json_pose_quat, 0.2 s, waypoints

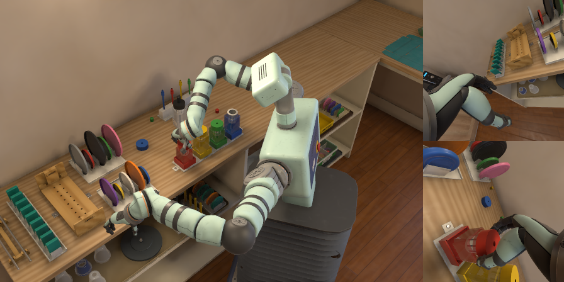R 475 -57 115, -13 -33 -93, 93 -37 0, 53, tips 12 4 105, 20 70 105, 5 70 105. L 485 465 201, 0 0 -100, -99 -14 0, 60, tips 13 -3 104, 20 -75 105, 6 -76 105. Base. Camera -23 1183 1361, 21 -70 -68, -96 -29 0
{"right": {"position": [0.475, -0.057, 0.115], "rotation": [0.100, 0.814, 0.552, -0.150], "gripper": 0.053, "thumb": [0.012, 0.004, 0.105], "index": [0.020, 0.070, 0.105], "middle": [0.005, 0.070, 0.105]}, "left": {"position": [0.485, 0.465, 0.201], "rotation": [0.001, 0.754, -0.657, 0.000], "gripper": 0.060, "thumb": [0.013, -0.003, 0.104], "index": [0.020, -0.075, 0.105], "middle": [0.006, -0.076, 0.105]}, "base": [0.000, 0.000, 0.000]}

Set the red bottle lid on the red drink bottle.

{"right": {"position": [0.474, -0.057, 0.115], "rotation": [0.067, 0.818, 0.562, -0.106], "gripper": 0.059, "thumb": [0.013, 0.000, 0.105], "index": [0.020, 0.075, 0.105], "middle": [0.005, 0.075, 0.105]}, "left": {"thumb": [0.013, -0.002, 0.105]}}
